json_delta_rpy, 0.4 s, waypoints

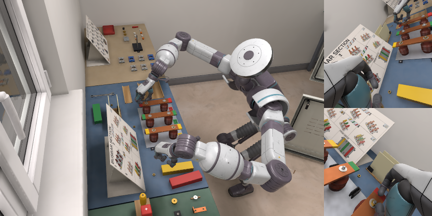R 795 -127 91, 7 3 -100, 94 33 8, 8, tips 21 38 133, 26 78 135, 9 54 93. L 777 429 166, 0 0 -100, -64 77 0, 6, tips 24 -39 133, 26 -77 136, 9 -54 92. Base. Camera 987 1242 1262, -17 -73 -66, -98 21 2

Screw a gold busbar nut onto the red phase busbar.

{"right": {"position": {"x": -15.0, "y": 10.6, "z": 1.1}, "rotation": {"roll": -0.2, "pitch": 0.5, "yaw": 0.0}, "grip": 0.05, "thumb": {"thumb_x": 3.4, "thumb_y": 2.2, "thumb_z": 0.4}, "index": {"index_x": -0.1, "index_y": -1.0, "index_z": -0.7}, "middle": {"middle_x": 0.0, "middle_y": 0.0, "middle_z": 0.1}}, "left": {"position": {"x": -0.5, "y": 1.1, "z": 0.0}, "rotation": {"roll": -0.1, "pitch": 0.0, "yaw": 0.0}, "thumb": {"thumb_x": 0.1, "thumb_y": -0.1, "thumb_z": 0.0}, "index": {"index_x": 0.4, "index_y": 0.1, "index_z": 0.2}, "middle": {"middle_x": 0.0, "middle_y": -0.2, "middle_z": -0.3}}, "base": {"forward": 0.0, "left": 0.1, "turn_left": 0.1}}
